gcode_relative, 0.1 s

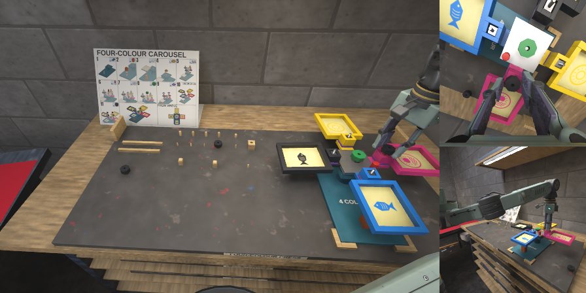R 685 -421 167, 0 0 -100, 90 44 0, 35. Base. Camera 239 5 554, 73 5 -68, 7 -100 0

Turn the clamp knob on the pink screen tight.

G91 G1 X0.0 Y0.0 Z0.0 A0.0 B0.0 C10.5 S35.2
